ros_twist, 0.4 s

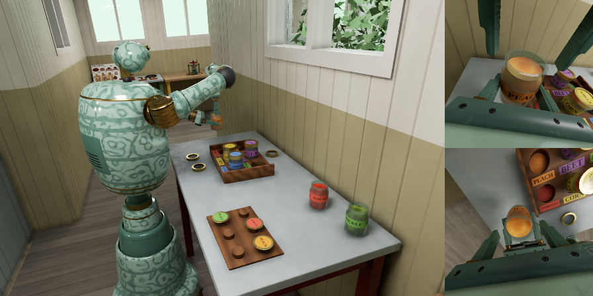R 525 -59 237, 0 1 -100, -68 -73 -1, 84. L 524 -57 170, 68 -64 -35, -69 -73 0, 67. Base. Camera -563 -1125 662, 67 63 -40, 67 -74 -6

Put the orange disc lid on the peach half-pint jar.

right_twist: {linear: {x: -0.054, y: -0.132, z: 0.048}, angular: {x: 0.00, y: 0.00, z: -0.32}}
right_gripper: {position: 0.078}
left_twist: {linear: {x: 0.000, y: 0.000, z: 0.000}, angular: {x: 0.00, y: 0.00, z: 0.00}}
left_gripper: {position: 0.055}
cmd_vel: {linear: {x: 0.000, y: 0.000}, angular: {z: 0.000}}
